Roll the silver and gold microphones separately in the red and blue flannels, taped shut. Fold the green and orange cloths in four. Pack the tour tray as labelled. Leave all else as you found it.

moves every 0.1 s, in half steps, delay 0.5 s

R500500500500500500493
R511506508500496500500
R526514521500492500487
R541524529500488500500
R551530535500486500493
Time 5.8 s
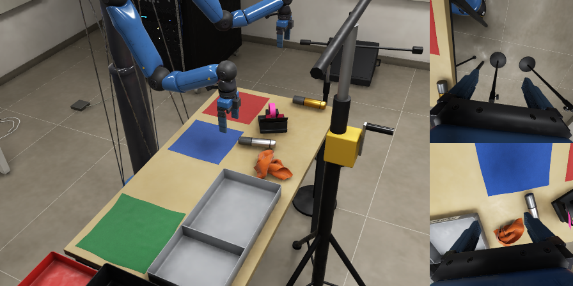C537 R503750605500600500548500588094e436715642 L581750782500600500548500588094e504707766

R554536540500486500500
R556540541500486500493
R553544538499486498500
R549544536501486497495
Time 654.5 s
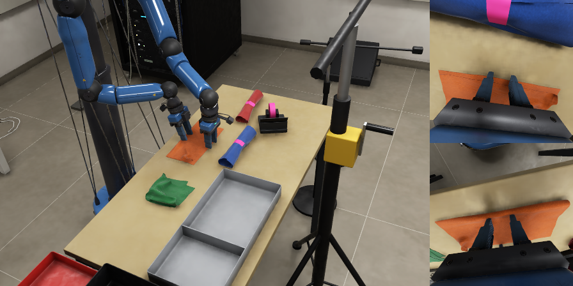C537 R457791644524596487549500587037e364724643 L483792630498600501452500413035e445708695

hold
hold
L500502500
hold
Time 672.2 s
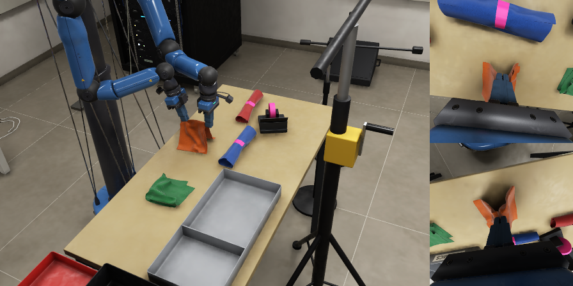C537 R457766644527596492546495589002e363724644 L482767631495600498454496411002e442712700

R498484496500494500500 L501484502498494501500
R499484498502494499500 L501486502500494500500
R499486498502496499500 L501486502500494500500
R499490498500496500500 L503488501
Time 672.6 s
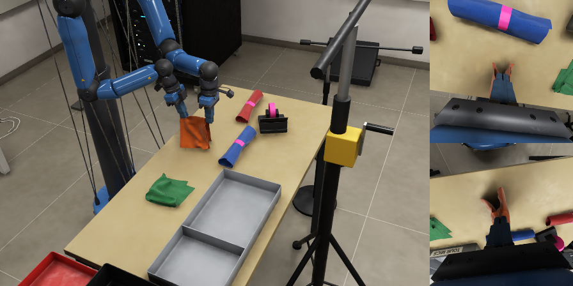C537 R457761643527596494542494591002e363724644 L483762632495600496458495409002e442712700

R499492498 L501492502498498501500
hold
hold
hold
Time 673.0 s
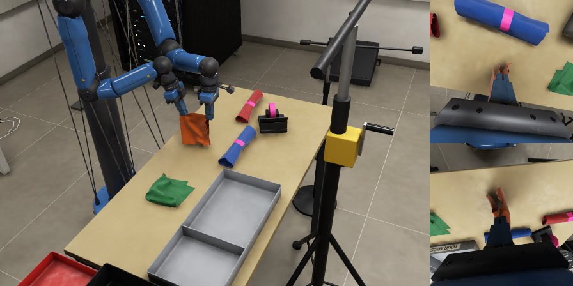C537 R457758642528596496537493592002e364724644 L483759632495600495463494407002e443712701

hold
hold
hold
hold
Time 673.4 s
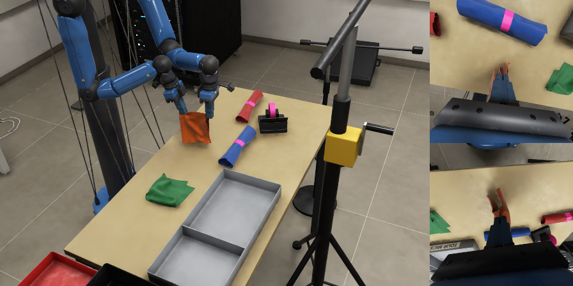C537 R457757642528596496536493593002e364724644 L483757632494600494464493407002e443712701

hold
hold
hold
hold
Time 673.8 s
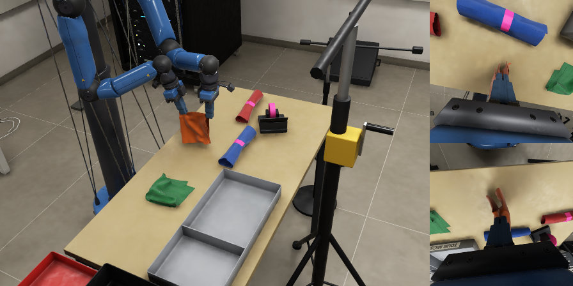C537 R457757642528596496536493593002e364724644 L483757632494600494464493407002e443712701

hold
hold
hold
hold
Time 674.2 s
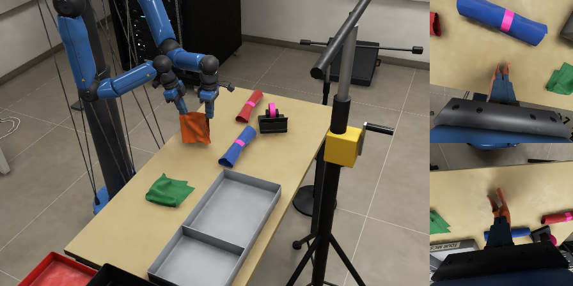C537 R457757642528596496536493593002e364724644 L483757632494600494464493407002e443712701

hold
R501496497500494500500 L503496501500494500500
R504494494500490500500 L505494502500490500500
R504494491500488500500 L506494504500488500500
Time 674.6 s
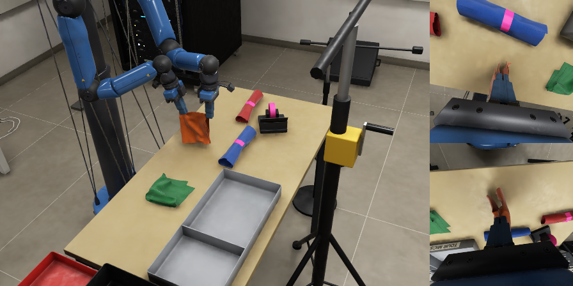C537 R457757642528596496536493593002e364724644 L483757632494600494464493407002e443712701

R504494489498486501500 L506494504498486501500
R503492487497484499500 L506492504498484501500
R503492487497484499500 L506492504498482501500
R504492487498482501500 L507492505498482501500
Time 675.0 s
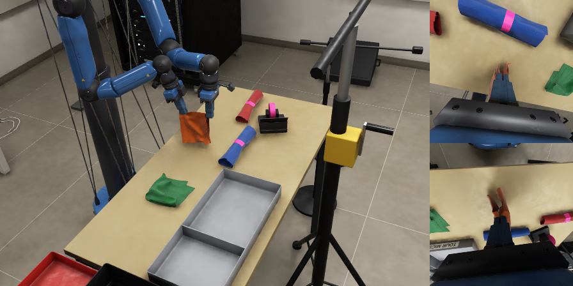C537 R457756641528596497533494594002e364724644 L484757632495600494467493406002e443712701

R506490486496480502500 L507492505497482499500
R508490485496480500500 L509490504497480499500
R506492486497480499500 L509490504498478501500
R505490484497478499500 L509490504498478501500
